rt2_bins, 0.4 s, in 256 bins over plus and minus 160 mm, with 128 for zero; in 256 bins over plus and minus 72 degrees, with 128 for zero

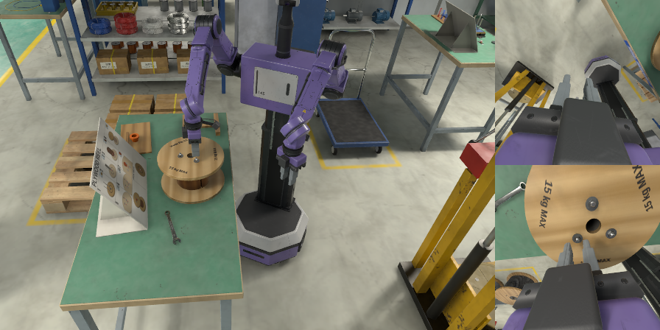R 520 -192 1062, 0 0 -100, -85 -53 0, 22. L 572 213 1114, 0 0 -100, -44 -90 0, 28. Base. Camera 1500 407 1981, -71 -27 -66, -38 92 3

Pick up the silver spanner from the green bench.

0 129 128 132 128 128 128 194 128 128 128 128 128 128 178 128 128 128
